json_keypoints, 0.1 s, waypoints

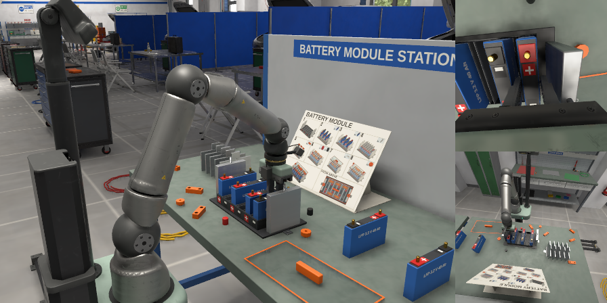R 511 56 90, 0 0 -100, -1 -100 0, 32. Base. Camera -232 -885 634, 49 81 -31, 85 -52 -2
{"arm": {"points": [511.3, 55.9, 210.0, 511.4, 81.7, 90.0, 511.0, 29.9, 90.0]}, "base": [0.0, 0.0, 0.000]}

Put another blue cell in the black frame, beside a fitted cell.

{"arm": {"points": [510.7, 55.8, 209.7, 510.7, 84.7, 89.7, 510.3, 26.9, 89.7]}}
